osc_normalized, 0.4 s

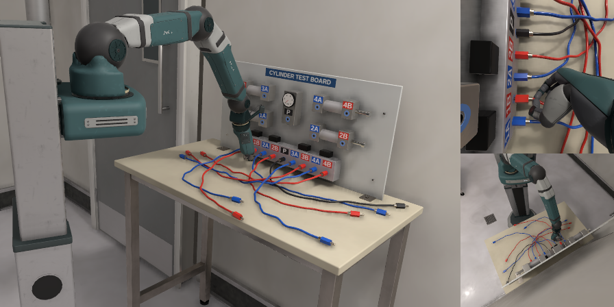R 644 346 891, 37 67 -64, -9 -66 -74, 0, tips 18 37 106, 19 51 108, 7 45 62. Base. Camera -114 -1030 1396, 42 85 -31, 90 -43 5

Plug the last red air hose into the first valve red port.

[0.067, 0.027, -0.001, 0.000, 0.000, 0.000, 0.99, 0.000, 0.000, 0.000, 0.000, 0.000, 0.000, 0.000, 0.000, 0.000, -0.002, 0.000, 0.001]
